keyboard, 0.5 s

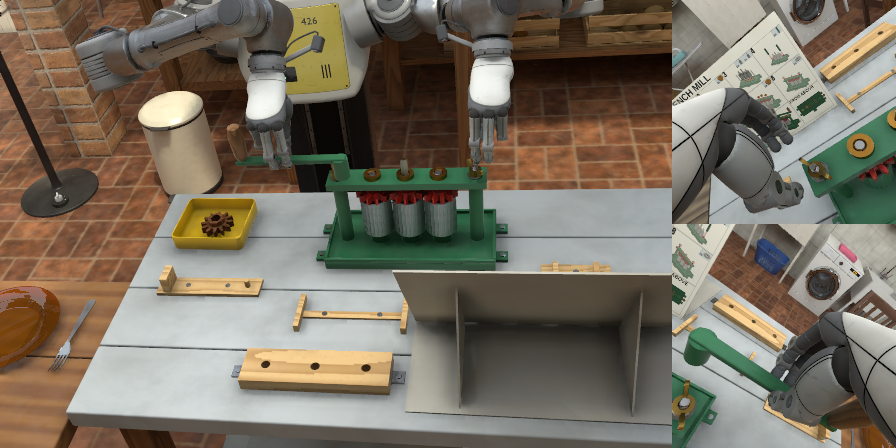R -198 761 1135, 1 100 -1, -17 -1 -99, 12, tips 16 36 133, 26 65 135, 6 65 135, -11 47 60. L 148 776 1122, 0 100 0, 16 0 99, 46, tips 14 -20 134, 26 -82 136, 7 -82 135, -11 -43 72. Camera 1006, -9 63 77, 99 14 0

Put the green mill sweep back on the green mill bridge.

R> d93 r16 w25 x12 L> x1
